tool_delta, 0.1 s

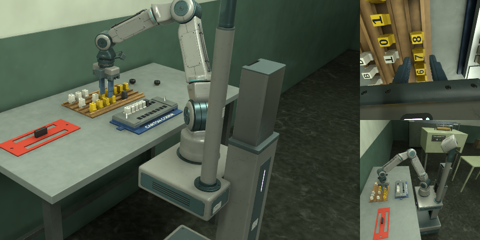R -266 649 1585, 0 100 0, 81 0 -58, 36. Base. Camera 723, 3 43 90, 100 -7 0

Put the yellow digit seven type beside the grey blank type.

R499498504501500500500 B500500500
